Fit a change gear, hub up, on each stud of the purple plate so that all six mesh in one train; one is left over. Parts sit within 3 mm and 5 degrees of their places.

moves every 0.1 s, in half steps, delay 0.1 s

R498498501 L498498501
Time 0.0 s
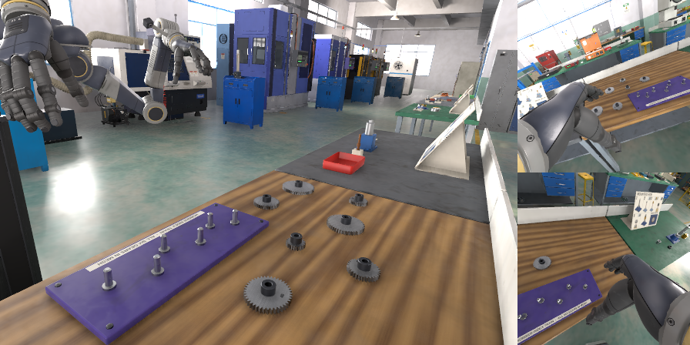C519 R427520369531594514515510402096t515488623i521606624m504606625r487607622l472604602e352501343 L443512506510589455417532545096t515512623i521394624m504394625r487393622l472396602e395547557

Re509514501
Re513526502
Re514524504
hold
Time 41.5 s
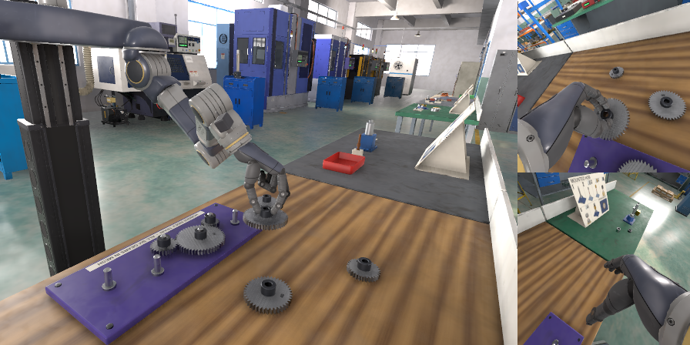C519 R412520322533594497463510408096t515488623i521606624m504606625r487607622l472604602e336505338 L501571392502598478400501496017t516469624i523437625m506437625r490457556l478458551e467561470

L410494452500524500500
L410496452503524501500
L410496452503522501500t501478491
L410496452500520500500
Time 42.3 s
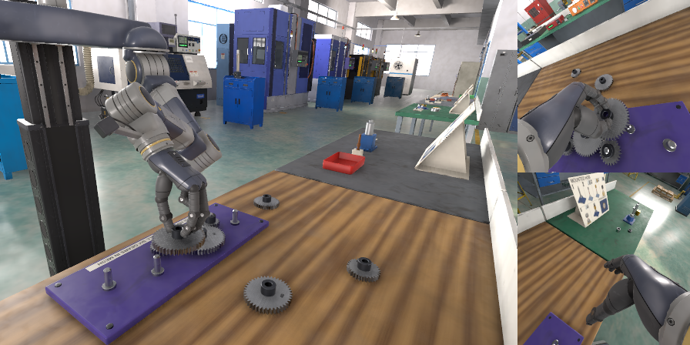C519 R411520322533594497463510408096t515488623i521606624m504606625r487607622l472604602e336505338 L463572370496598480403501525017t515469624i523437625m506437625r490457556l478458551e460559453

L465510484498506501500
L484508497
hold
hold
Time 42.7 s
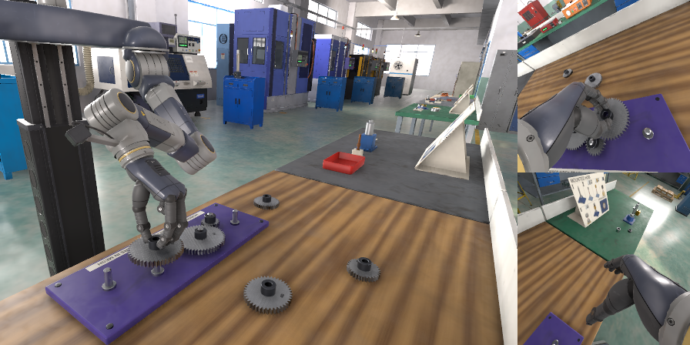C519 R412520322533594497463510408096t515488623i521606624m504606625r487607622l472604602e336505338 L458574367495598480404501528017t515469624i523437625m506437625r490457556l478458551e458559452

L499494503
hold
L499496503502498499500
L499498503501494497500
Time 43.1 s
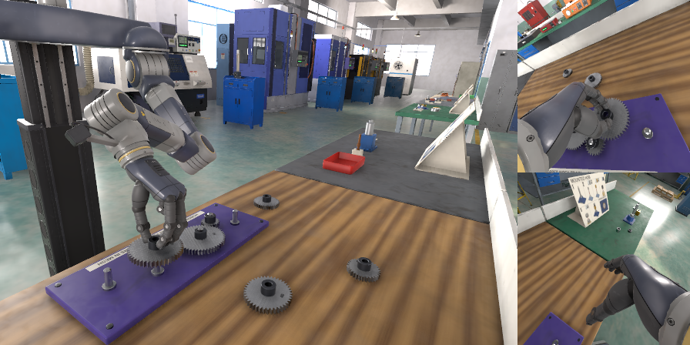C519 R411520322533594497463510408096t515488623i521606624m504606625r487607622l472604602e336505338 L458574367495598480404500527017t515469624i523437625m506437625r490457556l478458551e458559451

L499502503501494496500
L499506503
L499508503
L499508503
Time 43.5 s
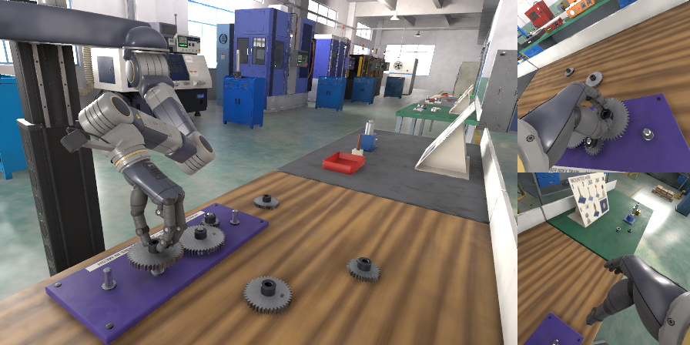C519 R411520322533594497463510408096t515488623i521606624m504606625r487607622l472604602e336505338 L458576367497598481403502525017t515469624i523437625m506437625r490457556l478458551e457559451

L499510504
L499514504
L499516503
L499512503
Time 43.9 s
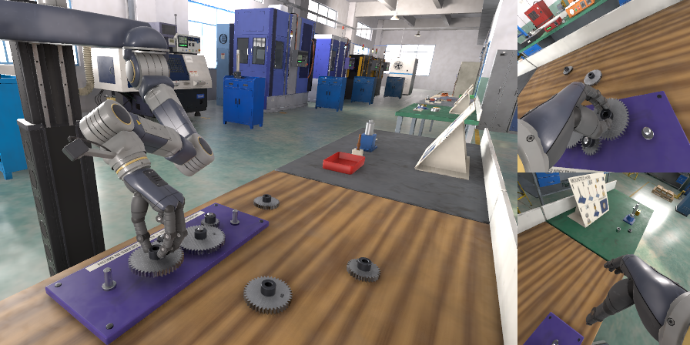C519 R412520322533594497463510408096t515488623i521606624m504606625r487607622l472604602e336505338 L458580367497598481403502525017t514469623i523437625m506437625r490457556l478458551e456561452

L499510503
L499508503t503479493
L499506503
L499506503
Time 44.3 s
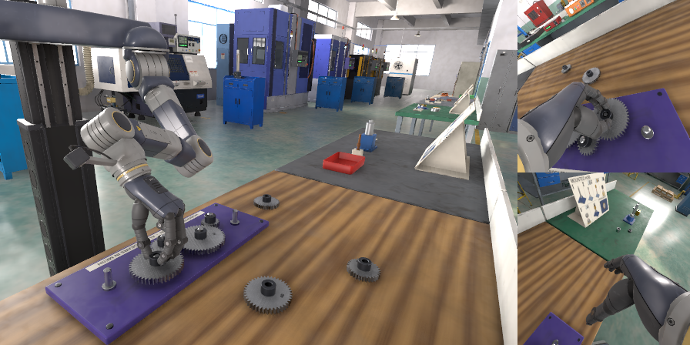C519 R412520322533594497463510408096t515488623i521606624m504606625r487607622l472604602e336505338 L458583367497598481403502525017t514469624i523437625m506437625r490457556l478458551e455562453

L499504503
L499500503
L499498503
hold
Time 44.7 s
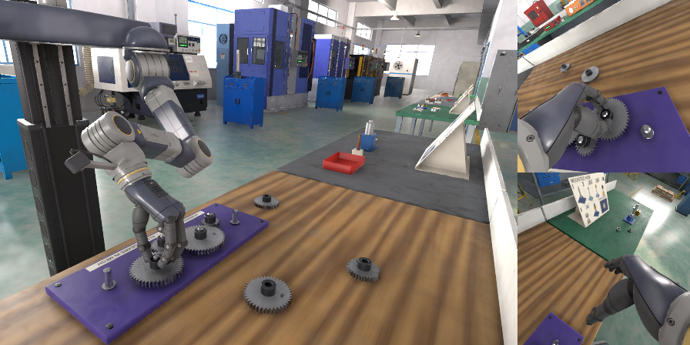C519 R412520322533594497463510408096t515488623i521606624m504606625r487607622l472604602e336505338 L458584367497598481403502525017t514469624i523437625m506437625r490457556l478458551e455563454

hold
L499498503t502483495i499509497m500509496
L499496503t501494499i500503499m500503499
L499484503t500501500i500499500m500499500
L501468502t500502500i499498500m500498500
L513448500500498500500t500503500i499497500m500497500e517472482
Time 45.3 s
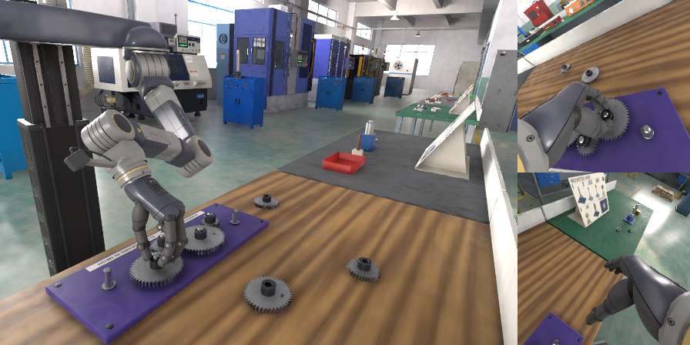C519 R411520322533594497463510408096t515488623i521606624m504606625r487607622l472604602e336505338 L458581367497598481403502525020t514470624i523436625m506435625r490457556l478458551e455562453

L531440498500496500500t500506500i500494500m500494500r500501501l500501501
L559454495498492501500t500513500i501487500m500487500r500501502l500500503
L581476490496488501500t501511500r500502506l500501504
L589490488494484502500r500501504l501502506
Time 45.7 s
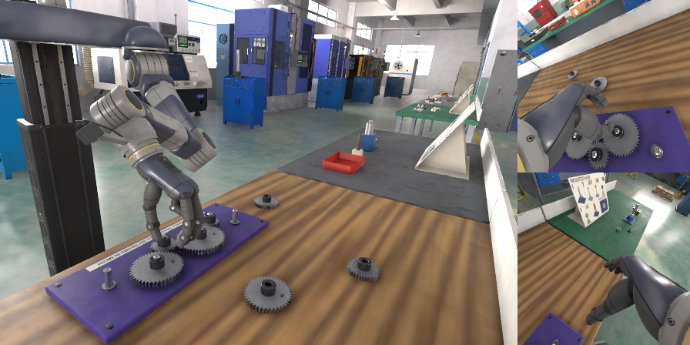C519 R411520322534594497463510408096t515488623i521606624m504606625r487607622l472604602e336505338 L469571365498598479402502519043t514482624i524424625m506424625r490458559l478459554e460556450

L591498489494482502500r501503504
L589500490494480502500r501502504l501500502e520476496
L589502490494480502500t500501500r500501503l500500502
L589508490496482501500l500500501
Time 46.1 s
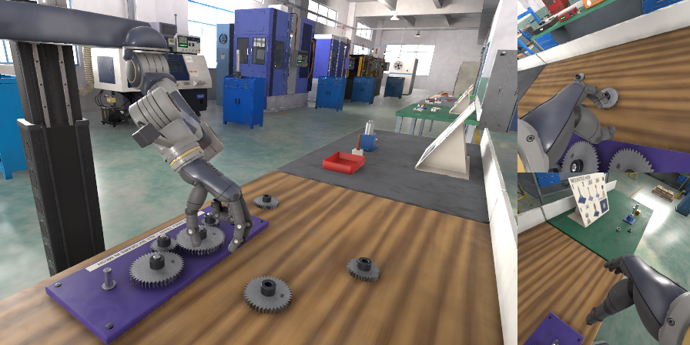C519 R411520322533594497463510408096t515488623i521606624m504606625r487607622l472604602e336505338 L490571362499597475400501505047t515484624i524422625m506422625r490461564l478460558e464551449

L585516489496484501500r500499501
L571528491496488499500r500499501l501501501
L553536495496492499500r500499501
L531532498r500500501
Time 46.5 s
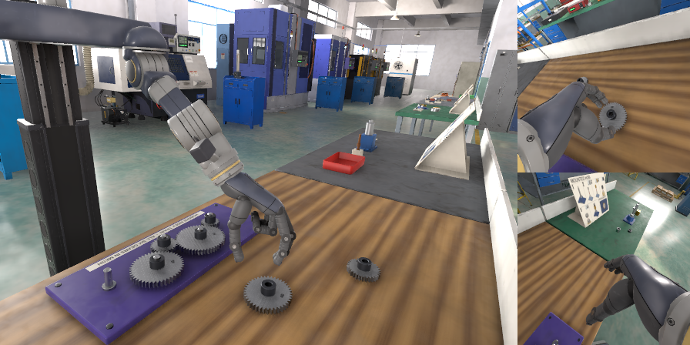C519 R412520322533594497463510408096t515488623i521606624m504606625r487607622l472604602e336505338 L505577359501596473400499496048t515485624i524422625m506422625r490460565l479461560e465548448

L513522500
L503512503
hold
hold
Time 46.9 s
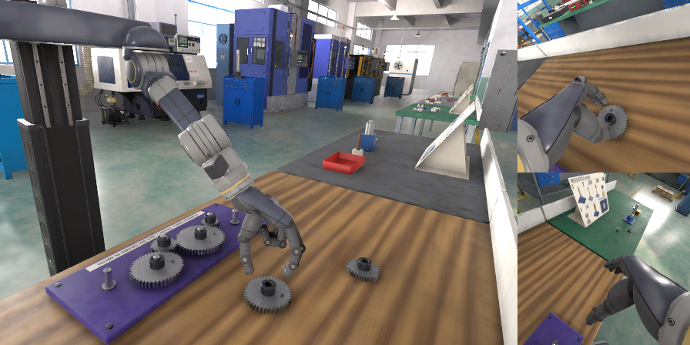C519 R411520322533594497463510408096t515488623i521606624m504606625r487607622l472604602e336505338 L507581359501596473400500495048t515485624i524422625m506422625r490460566l479461560e465549448

L499498503
Lt500496500i500504500m500504500
L499504503t500495500i500505500m500505500
L501512504m500505500
L501522504t500496500i500504500m500505500
L501526504t500497500i500504500m500505500
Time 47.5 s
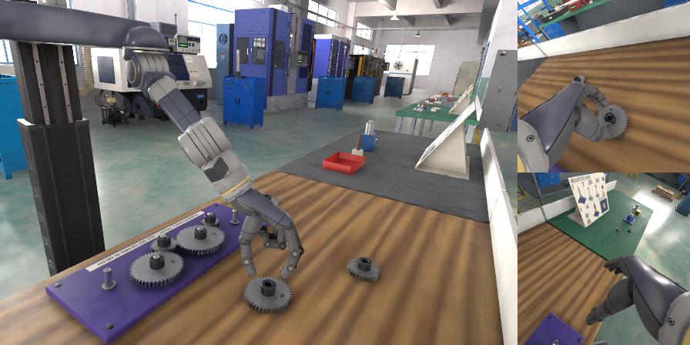C519 R411520322533594497463510408096t515488623i521606624m504606625r487607622l472604602e336505338 L508583359501596473400500495038t515480624i524427625m506427625r490460566l479461560e464550448

L499524504t500496500i500504500m500505500
L499520503t500496500i500504500m500505500
L499514503t500496500i500504500m500505500
L499508503t500496500i500504500m500505500
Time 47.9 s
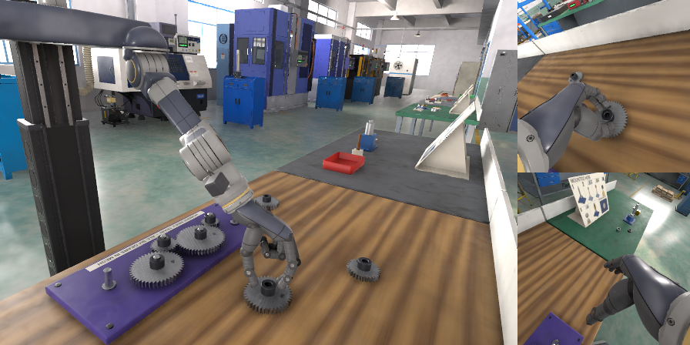C519 R411520322533594497463510408096t515488623i521606624m504606625r487607622l472604602e336505338 L507588359501596473400500495028t515476624i524432625m506433625r490460566l479461560e463551449

Lt500496500i500504500m500505500
Lt500496500i500504500m500505500
Lt500496500i500504500m501500500
Lt500499500i499500500m500501499
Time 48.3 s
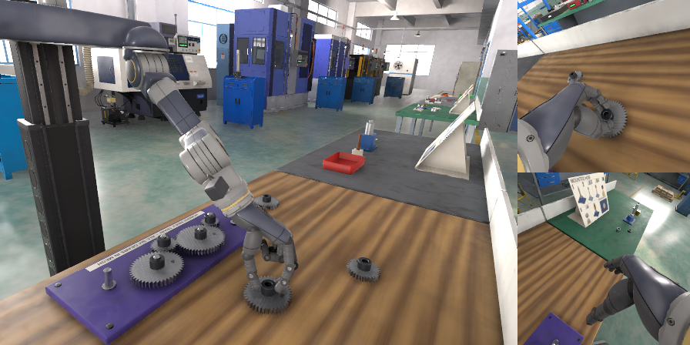C519 R412520322533594497463510408096t515488623i521606624m504606625r487607622l472604602e336505338 L508589359501596473400500495021t515472625i524436625m506437625r490460566l479461560e463551449

Lt500491498i499503499m500505498r500500499l500500499
Lt501482494i498508497m499510496r500500497l500500497
Lt502478492i499511496m499513495l501500497
Lr500500497
Lt502479493i498511497r500500497l501499497
Lr500500497
